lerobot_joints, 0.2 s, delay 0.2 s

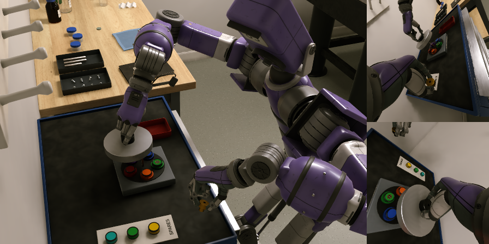R joints 134 43 -91 112 82 -61 8, 525 -57 138, 28 -15 -95, 49 87 0, 18, tips 15 24 124, 16 70 125, 6 45 63, -11 42 56. L joints 151 90 -109 139 91 -54 -10, 402 223 108, 31 6 -95, -53 84 -12, 17, tips 16 -30 124, 24 -65 126, 6 -60 124, -10 -43 56. Torso joints 420. Base. Camera 665 862 888, -25 -75 -61, -95 32 -1
{"right_j1.pos": 133.8, "right_j2.pos": 42.8, "right_j3.pos": -91.2, "right_j4.pos": 111.6, "right_j5.pos": 82.3, "right_j6.pos": -60.5, "right_j7.pos": 7.7, "right_grip.pos": 19, "right_thumb_x.pos": 14.9, "right_thumb_y.pos": 23.9, "right_thumb_z.pos": 124.2, "right_index_x.pos": 16.2, "right_index_y.pos": 69.8, "right_index_z.pos": 125.2, "right_middle_x.pos": 6.0, "right_middle_y.pos": 44.5, "right_middle_z.pos": 63.2, "right_ring_x.pos": -10.6, "right_ring_y.pos": 42.3, "right_ring_z.pos": 56.2, "left_j1.pos": 151.5, "left_j2.pos": 90.0, "left_j3.pos": -109.4, "left_j4.pos": 139.1, "left_j5.pos": 91.4, "left_j6.pos": -54.3, "left_j7.pos": -9.9, "left_grip.pos": 18, "left_thumb_x.pos": 15.9, "left_thumb_y.pos": -30.1, "left_thumb_z.pos": 123.7, "left_index_x.pos": 23.5, "left_index_y.pos": -64.7, "left_index_z.pos": 125.6, "left_middle_x.pos": 6.2, "left_middle_y.pos": -59.5, "left_middle_z.pos": 124.4, "left_ring_x.pos": -10.1, "left_ring_y.pos": -42.8, "left_ring_z.pos": 55.7, "t1.pos": 420.3, "forward.pos": 0.0, "left.pos": 0.0, "turn_left.pos": 0.0}

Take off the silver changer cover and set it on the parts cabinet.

{"right_j1.pos": 128.6, "right_j2.pos": 42.5, "right_j3.pos": -91.9, "right_j4.pos": 93.4, "right_j5.pos": 88.6, "right_j6.pos": -55.8, "right_j7.pos": -12.9, "right_grip.pos": 3, "right_thumb_x.pos": 18.0, "right_thumb_y.pos": 51.4, "right_thumb_z.pos": 115.2, "right_index_x.pos": 19.4, "right_index_y.pos": 42.2, "right_index_z.pos": 115.3, "right_middle_x.pos": 6.0, "right_middle_y.pos": 44.6, "right_middle_z.pos": 63.2, "right_ring_x.pos": -10.2, "right_ring_y.pos": 42.0, "right_ring_z.pos": 56.4, "left_j1.pos": 151.5, "left_j2.pos": 90.0, "left_j3.pos": -109.4, "left_j4.pos": 139.1, "left_j5.pos": 91.5, "left_j6.pos": -54.3, "left_j7.pos": -9.9, "left_grip.pos": 2, "left_thumb_x.pos": 17.4, "left_thumb_y.pos": -44.3, "left_thumb_z.pos": 119.6, "left_index_x.pos": 22.4, "left_index_y.pos": -52.7, "left_index_z.pos": 121.7, "left_middle_x.pos": 6.2, "left_middle_y.pos": -58.9, "left_middle_z.pos": 124.7, "left_ring_x.pos": -10.1, "left_ring_y.pos": -42.8, "left_ring_z.pos": 55.7, "t1.pos": 420.4, "forward.pos": 0.0, "left.pos": 0.0, "turn_left.pos": 0.0}
